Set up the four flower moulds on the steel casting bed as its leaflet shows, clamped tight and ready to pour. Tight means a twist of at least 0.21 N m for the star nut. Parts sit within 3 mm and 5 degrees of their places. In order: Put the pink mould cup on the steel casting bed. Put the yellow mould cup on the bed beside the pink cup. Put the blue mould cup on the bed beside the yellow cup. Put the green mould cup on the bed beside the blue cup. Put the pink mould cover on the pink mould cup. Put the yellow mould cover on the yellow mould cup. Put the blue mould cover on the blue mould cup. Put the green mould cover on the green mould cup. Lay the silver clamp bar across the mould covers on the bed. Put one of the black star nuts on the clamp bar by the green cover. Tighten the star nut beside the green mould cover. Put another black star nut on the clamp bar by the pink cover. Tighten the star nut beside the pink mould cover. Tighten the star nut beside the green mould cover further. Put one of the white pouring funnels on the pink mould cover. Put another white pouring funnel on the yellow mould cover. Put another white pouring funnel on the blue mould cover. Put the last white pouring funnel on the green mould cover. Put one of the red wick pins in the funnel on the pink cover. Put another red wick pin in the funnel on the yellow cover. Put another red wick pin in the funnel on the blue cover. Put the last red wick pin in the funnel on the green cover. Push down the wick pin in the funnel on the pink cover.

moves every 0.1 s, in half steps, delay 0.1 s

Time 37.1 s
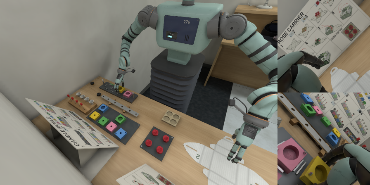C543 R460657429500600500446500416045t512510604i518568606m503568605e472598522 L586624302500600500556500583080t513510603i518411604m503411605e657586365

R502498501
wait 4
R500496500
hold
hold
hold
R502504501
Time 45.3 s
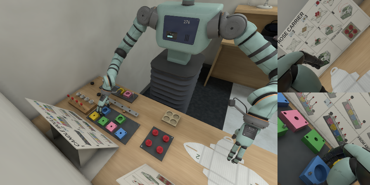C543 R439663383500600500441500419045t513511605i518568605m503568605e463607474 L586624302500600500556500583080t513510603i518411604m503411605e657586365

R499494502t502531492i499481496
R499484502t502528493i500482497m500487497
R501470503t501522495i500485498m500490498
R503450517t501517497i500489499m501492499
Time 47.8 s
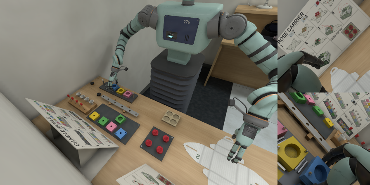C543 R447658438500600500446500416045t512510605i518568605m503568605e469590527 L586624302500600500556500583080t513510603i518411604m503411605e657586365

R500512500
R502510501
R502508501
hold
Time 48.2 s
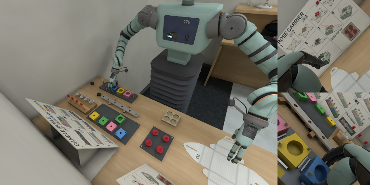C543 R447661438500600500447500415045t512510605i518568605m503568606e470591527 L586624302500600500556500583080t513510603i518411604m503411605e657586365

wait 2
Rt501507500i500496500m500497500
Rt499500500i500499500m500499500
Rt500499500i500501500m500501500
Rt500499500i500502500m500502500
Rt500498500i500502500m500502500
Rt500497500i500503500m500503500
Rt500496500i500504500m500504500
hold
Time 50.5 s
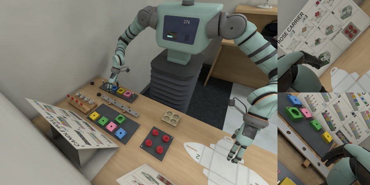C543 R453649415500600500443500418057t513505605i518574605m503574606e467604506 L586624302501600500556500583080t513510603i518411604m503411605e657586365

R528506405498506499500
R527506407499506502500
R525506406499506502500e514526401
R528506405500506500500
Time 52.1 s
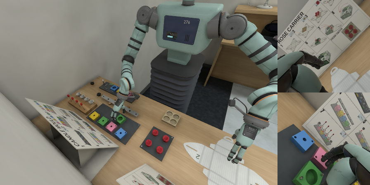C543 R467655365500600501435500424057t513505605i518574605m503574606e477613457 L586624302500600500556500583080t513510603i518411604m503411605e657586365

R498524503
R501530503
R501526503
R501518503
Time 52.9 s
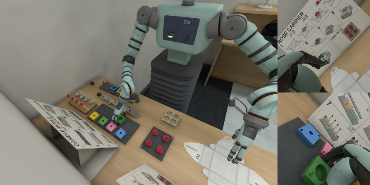C543 R467663365500600501435500424057t513505605i518574605m503574606e478614457 L586624302500600500556500583080t513510603i518411604m503411605e657586365

hold
Rt500504500i500496500m500495500
Rt500504500i500495500m500496500
Rt500504500
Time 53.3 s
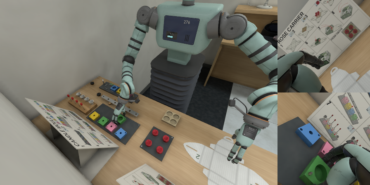C543 R467663365500600501435500424048t513508605i518569605m503569606e478614457 L586624302500600500556500583080t513510603i518411604m503411605e657586365

Rt500505500m500497499
Rt501519497i499489498m501494498
Rt502531493i499481496m501489497
R501490503t502533491i499480496m501488497
R501478503t502531492m500487497e492496502
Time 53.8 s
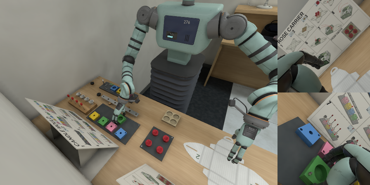C543 R467663365500600501435500424044t513511604i517567605m504568605e478614458 L586624302500600500556500583080t513510603i518411604m503411605e657586365

R497460508t501525495i500483497m500489498
R492442519498498499500t501519497i500487499m500491499
R482442544t500514498i500491499m500493499
R471460572500496500500t500511499i500493499m500495499
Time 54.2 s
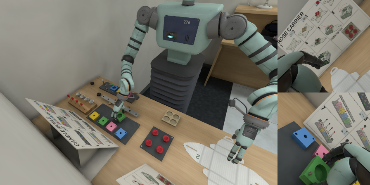C543 R466654368500600500435500424045t513510605i518567605m503568606e475614463 L586624302500600500556500583080t513510603i518411604m503411605e657586365

R463478591t500508499i500495499
R460488598500496500500t500506499i500496499m500496499e469488595
R460492601500494500500t500508499i500496500e466480600
R459492603t501513499i500493500m500495499e470474601
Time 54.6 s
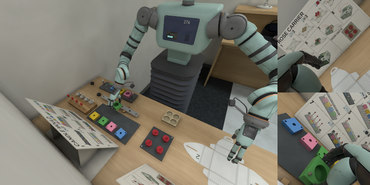C543 R458649387500600499438499422046t513508604i518567605m503567605e469611483 L586624302500600500556500583080t513510603i518411604m503411605e657586365

R458492602503496499500t501519498i500490499m500493499
R459492600501494498500t501520497i500489498
R460492601500494500500
R460492601500496500500t501517498i500491499
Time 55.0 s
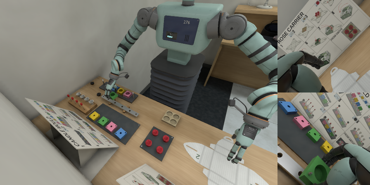C543 R449648409500600499441500420045t513510604i518567605m503567606e464602505 L586624302500600500556500583080t513510603i518411604m503411605e657586365

R460492598500496500500t501515498
R460492598500496500500t501514499i499492500m500494499
R462494600502496501500t501513499
R463498598503496499500t500512499i500493499m500495499
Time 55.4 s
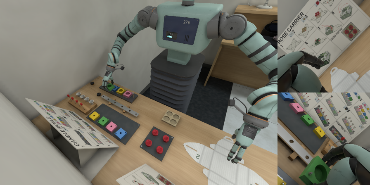C543 R440647431500600499443499418045t513509605i518567606m503567606e463587525 L586624302500600500556500583080t513510603i518411604m503411605e657586365

R467514584501496498500i500493499
R477538559
R486548534t500513499
R494538515
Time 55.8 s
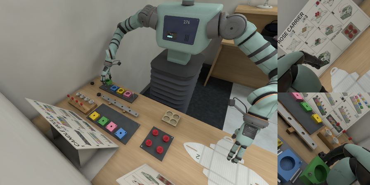C543 R434652446501600500445500416045t513509605i518567605m503567606e465580531 L586624302500600500556500583080t513510603i518411604m503411605e657586365

R498522503
Rt500514498i500492499m501494499
Rt500515498
hold
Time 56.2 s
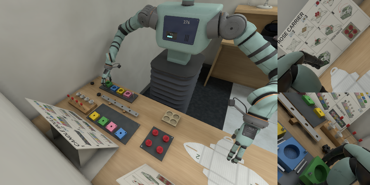C543 R433657447501600500445500416045t513509605i518567605m503567606e466582531 L586624302500600500556500583080t513510603i518411604m503411605e657586365

R502498501m500494499
R502502501500498500500t501514499
R500508500
R499512497499498502500
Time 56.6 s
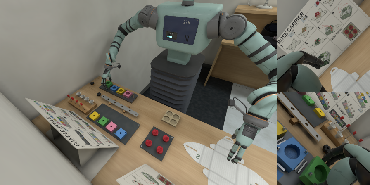C543 R433658448501600500446500416045t513509605i518567605m503567606e466582530 L586624302500600500556500583080t513510603i518411604m503411605e657586365

R499512497
R500510500
R502510501
R502506501
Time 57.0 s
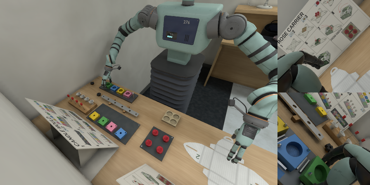C543 R433661447500600500447500415045t513509605i518567605m503567606e466585529 L586624302500600500556500583080t513510603i518411604m503411605e657586365

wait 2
Rt500507500i500496500m500497500
Rt500499500i500499500m500499500
Ri500501500m500501500
Rt500499500i500502500m500502500
Rt500498500i500502500m500503500
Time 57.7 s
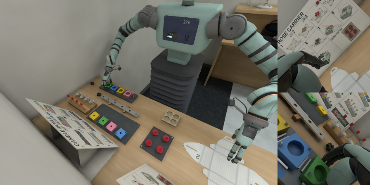C543 R433661447500600500447500415049t513507605i518569605m503568606e466585529 L586624302500600500556500583080t513510603i518411604m503411605e657586365

Rt500497500i500503500m500503500
Rt500496500i500505500m500507500
Rt500498500m500507500
hold
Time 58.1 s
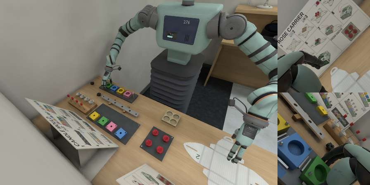C543 R433662447500600500447500416057t513504605i518573606m503574606e467585529 L586624302500600500556500583080t513510603i518411604m503411605e657586365

R500498500m500501500
R500490500m500499500
R502478501m500498500
R501458498
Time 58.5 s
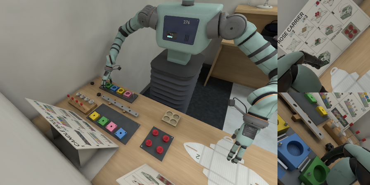C543 R433660447500600500447500415058t513504605i518574605m503575606e466584530 L586624302500600500556500583080t513510603i518411604m503411605e657586365

R503434492
R509436470
R515460438
R519484414500502500500
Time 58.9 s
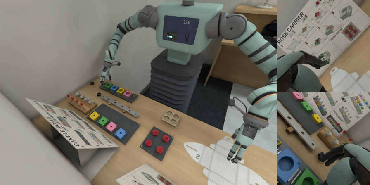C543 R435649440500600500447500416058t513504605i518574605m503574606e462581528 L586624302500600500556500583080t513510603i518411604m503411605e657586365

R522498399500504500500
R524506393500504500500
R526508394
R527508395500502500500
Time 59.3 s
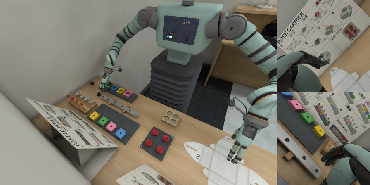C543 R439650417500600500444500417058t513504605i518574605m503574606e461597509 L585624302501600500556500583080t513510603i518411604m503411605e657586365

R525506396
R525506396497504501500
R525508396
R526508397499502502500
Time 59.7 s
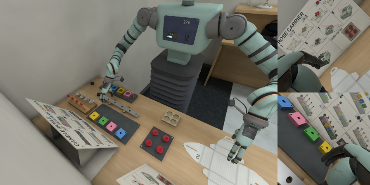C543 R445652393500600500442500418058t513504605i518574605m503574606e463607487 L586624302501600500556500583080t513510603i518411604m503411605e657586365

R526508397500504500500
R525508396
R525508396497504501500
R524508400
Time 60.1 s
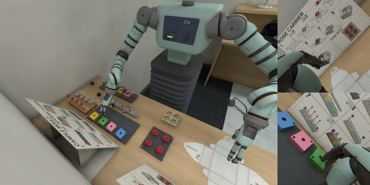C543 R451655370500600501440501420058t513504605i518574605m503574606e468609463 L586624302500600500556500583080t513510603i518411604m503411605e657586365

R521508408499502502500
R515506428499502502500
R510502453
R506500477
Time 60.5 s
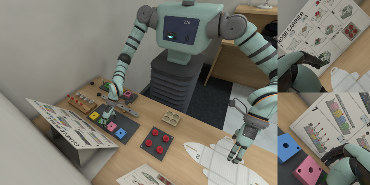C543 R454657353500600501439500421058t513504605i518574605m503574606e473606446 L586624301500600500556500583080t513510603i518411604m503411605e657586365

R502498494
hold
hold
hold
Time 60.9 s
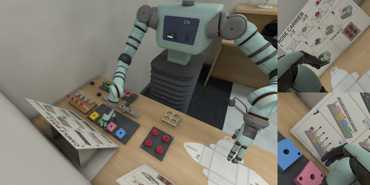C543 R455657352499600500439500420058t513504605i518574605m503574606e473605445 L586624302500600500556500583080t513510603i518411604m503411605e657586365

R499504502
R499512502500502500500
R499520504
R499526504
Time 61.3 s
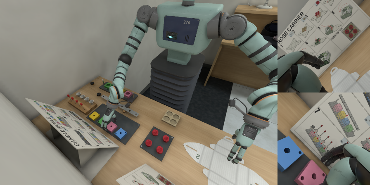C543 R455660352499600500439500421058t513504605i518574605m503574606e474606444 L586624302500600500556500583080t513510603i518411604m503411605e657586365

R501524503
R501514503
R501504503
hold
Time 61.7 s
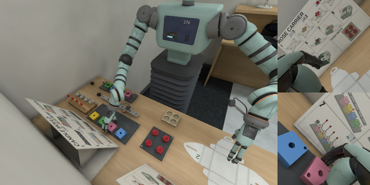C543 R455664352500600500439500421058t513504605i518574605m503574606e475606444 L586624302500600500556500583080t513510603i518411604m503411605e657586365

hold
Rt500501500i500498500m500497500
Rt500503500i500496500m500495500
Ri500496500m500495500
Rt500504500i500495500m500495500
Ri500496500
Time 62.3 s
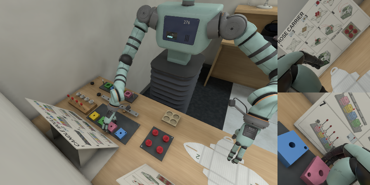C543 R455664352499600500439500421051t513506605i518570605m503570606e475606444 L586624302500600500556500583080t513510603i518411604m503411605e657586365

Rt500504500
Rt500505500i500497500
Rt501518498i499489499m500494499
Rt502530494i499481496m500489497
Rt502533492i499479495m500488497
Rt502531492i500479495m500487496
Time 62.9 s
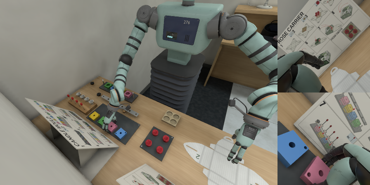C543 R455664352499600500439500421044t513510605i518567605m503567605e475606444 L586624302500600500556500583080t513510603i518411604m503411605e657586365

R499486502t501526495i500482497m500489498
R499472504t501520497i500486498m501491499e489494505
R504454515t500515498i499490499m501493499
R509444530t500511499i499493499m500495499
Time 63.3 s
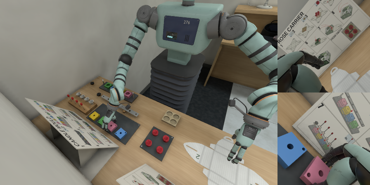C543 R455660352499600500439500421045t513509605i518566605m503567606e473606446 L586624302500600500556500583080t513510603i518411604m503411605e657586365

R516458559500498500500t500508499i499494499
R523478583501496498500t500507499i500496499m500496499
R526492597501496498500
R528498601500496500500t501512499i500494499m500496499e500522597
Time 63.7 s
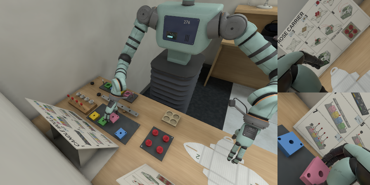C543 R459653366500600500440500420046t513508604i518566605m503566605e472612463 L586624302500600500556500583080t513510603i518411604m503411605e657586365

R530500602500496500500t501517498i500491499m500494499e502516598
R530500602501496498500t501518498i500490499e505510595
R528500601501496498500
R528500601501496498500t501515499i500491499
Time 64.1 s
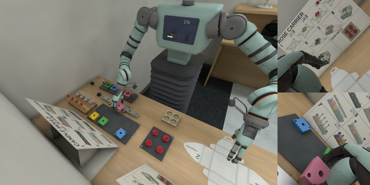C543 R465653388499600499443499418045t513509604i518566605m503566606e473614485 L586624302500600500556500583080t513510603i518411604m503411605e657586365

R531502601501496498500t501514499i500492499
R529502600503496499500t500512499m500495499
R527500593503496499500i499493499e508476588
R523498581t500511499e505472578
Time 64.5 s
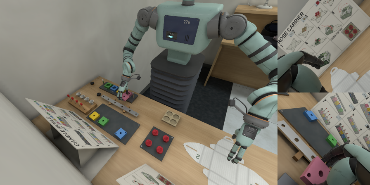C543 R471653409500600500445500416045t513508604i518566605m503566606e476611505 L586624302500600500556500583080t513510603i518411604m503411605e657586365

R518500558501498498500i500494499
R510500536
R505498518
R501498506500500500500
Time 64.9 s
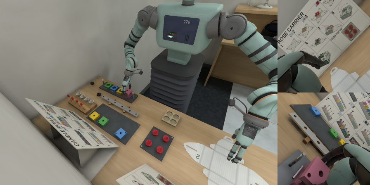C543 R475653420500600500446500416046t513508604i518566605m503566606e477607514 L586624302500600500556500583080t513510603i518411604m503411605e657586365

Rt500513499i499493500
hold
hold
R500502500501500503500
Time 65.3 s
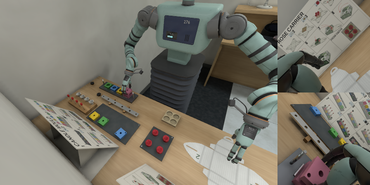C543 R475653420500600500446500416046t513508604i517566606m503566606e477607514 L586624302500600500556500583080t513510603i518411604m503411605e657586365

R498508499501498506500t501511499i500493499
R500512500
R500512500i500494499
R499510502
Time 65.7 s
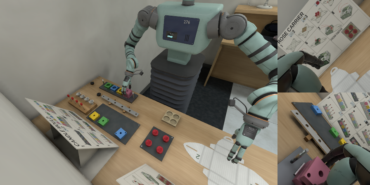C543 R474656420497600501447499415046t513508604i518566606m503566606e478608513 L586624302500600500556500583080t513510603i518411604m503411605e657586365

R499508502t500511499
Rt500512499
Ri500493499
Rt500513499
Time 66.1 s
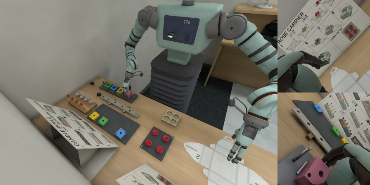C543 R474658420497600501447499415046t513508604i518566605m503566605e478608513 L586624302500600500556500583080t513510603i518411604m503411605e657586365

hold
Rt500510499i500495499m500496499
Rt500503500i500498500m500499500
Rt500499500i500501500m500501500
Rt500499500i500501500m500501500
Rt500498500i500502500m500502500
Rt500498500i500502500m500503500
Rt500495500i500507500m500507500
Rt500497500
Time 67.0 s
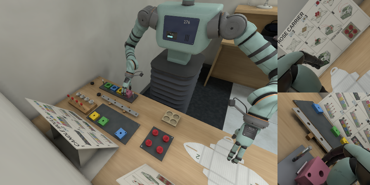C543 R474658420498600501447499415053t513504604i518570605m503570606e478608513 L586624302500600500556500583080t513510603i518411604m503411605e657586365

Rt500499500
Rt500501500
hold
R502486501
R500474500
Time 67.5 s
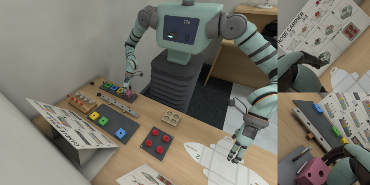C543 R474657420497600501447499415059t513503604i518575605m503575606e478608513 L586624302500600500556500583080t513510603i518411604m503411605e657586365

R492456494
R480448484
R460464463500502500500
R440488445500504500500
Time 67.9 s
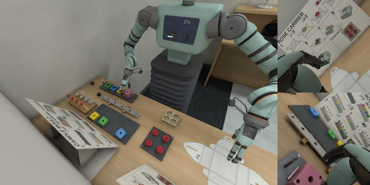C543 R471649417497600501447499415059t513504604i518575605m503575606e474608509 L586624302500600500556500583080t513510603i518411604m503411605e657586365

R429504437500504500500
R426510435498504499500e460496434
R425510432498504499500e461492433
R425512432498504499500
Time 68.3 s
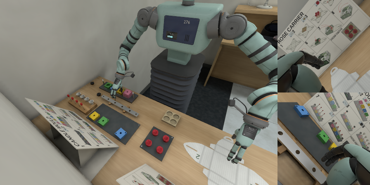C543 R456650403498600501444500417058t513504604i518575605m503575606e466608494 L586624302500600500556500583080t513510603i518411604m503411605e657586365

R426512435498504499500
R427512436497504501500
R427512433499504502500
R427512433499504502500
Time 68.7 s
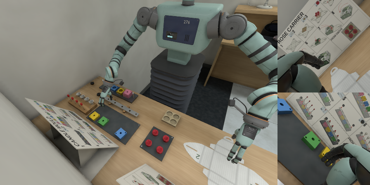C543 R439654388500600501442500419058t513504604i518575605m503575606e461605478 L586624302500600500556500583080t513510603i518411604m503411605e657586365

R432510440497504501500
R442508451
R459506465499502502500
R475502480499502502500
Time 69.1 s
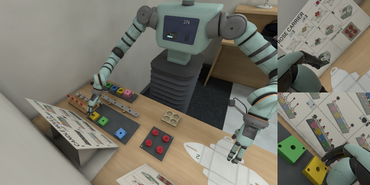C543 R426656375500600500440500420058t513504604i518575605m503575606e458601463 L586624302500600500556500583080t513510603i518411604m503411605e657586365

R488500492
hold
hold
hold
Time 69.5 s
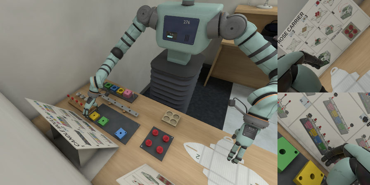C543 R423657373500600500440500420058t513504604i518575605m503575606e458601461 L586624302500600500556500583080t513510603i518411604m503411605e657586365

R501504503
R502512501
R502520501
R501526503
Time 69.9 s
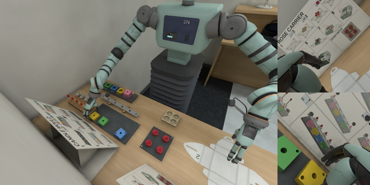C543 R423660373500600500440500420058t513504604i518575605m503575606e459601461 L586624302500600500556500583080t513510603i518411604m503411605e657586365

R501522503
R501514503500502500500
R501506503
hold
